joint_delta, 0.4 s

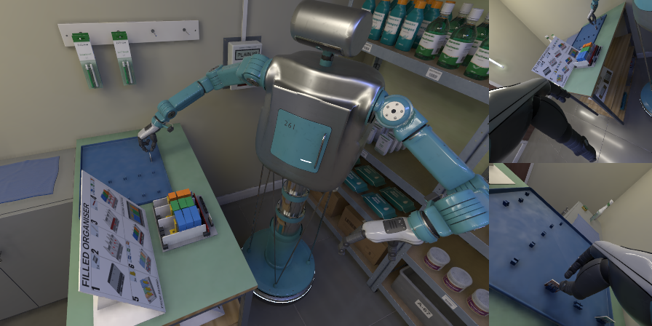R joints -42 58 27 86 47 -33 32, 282 -663 73, 3 -2 -100, 80 -59 3, 1, tips 16 35 124, 16 58 125, 6 44 74. L joints 29 63 -9 109 95 -86 -37, 400 329 302, 0 0 -100, -42 91 0, 96, tips 15 12 123, 21 -106 124, 4 -106 125. Torso joints 449. Base. Camera 886 265 857, -66 -41 -63, -57 82 6

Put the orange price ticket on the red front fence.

R552491434453488540485504t500497500i500503500m500500500 L499500501500500500500500t500500500i500500500m500500500 B500500500
